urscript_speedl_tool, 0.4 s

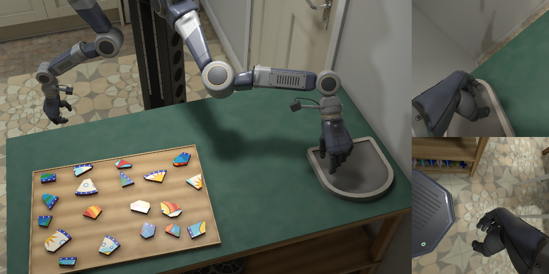R -603 1442 1463, 27 83 49, -40 56 -72, 32, tips 15 23 124, 21 70 125, 4 70 125, -12 70 122, -28 73 109. L 334 1103 909, 0 100 0, -24 0 97, 29, tips 15 -16 124, 15 -77 125, 6 -44 75, -10 -40 66, -22 -39 60. Base. Camera 1984, -1 74 68, 100 2 0

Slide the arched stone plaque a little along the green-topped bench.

speedl(in_tool([0.006, -0.004, -0.002, 0.00, -0.01, 0.00]), a=5) # right
rq_move(171) # right
set_thumb([0.000, 0.000, 0.000]) # right
set_index([0.000, 0.000, 0.000]) # right
set_middle([0.000, 0.000, 0.000]) # right
set_ring([0.000, 0.000, 0.000]) # right
set_little([0.000, 0.000, 0.000]) # right
speedl(in_tool([-0.008, -0.003, 0.007, 0.00, 0.01, 0.00]), a=5) # left
rq_move(177) # left
set_thumb([0.000, 0.000, 0.000]) # left
set_index([0.000, 0.000, 0.000]) # left
set_middle([0.000, 0.000, 0.000]) # left
set_ring([0.000, 0.000, 0.000]) # left
set_little([0.000, 0.000, 0.000]) # left
set_base([0.000, 0.001, 0.002])
